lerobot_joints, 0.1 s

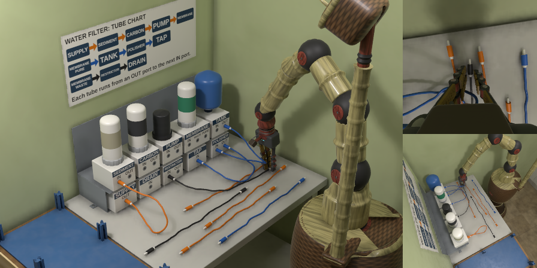R joints 25 9 41 97 -19 32 95, 468 -255 23, -5 -17 -98, -97 24 1, 20. Torso joints 224. Camera -545 1661 1418, 50 -70 -50, -81 -58 0
{"j1.pos": 24.9, "j2.pos": 9.4, "j3.pos": 41.3, "j4.pos": 96.8, "j5.pos": -18.8, "j6.pos": 32.0, "j7.pos": 94.7, "grip.pos": 15, "t1.pos": 223.8}

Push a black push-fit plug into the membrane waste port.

{"j1.pos": 25.0, "j2.pos": 9.7, "j3.pos": 41.5, "j4.pos": 96.6, "j5.pos": -19.0, "j6.pos": 31.9, "j7.pos": 94.9, "grip.pos": 0, "t1.pos": 223.7}
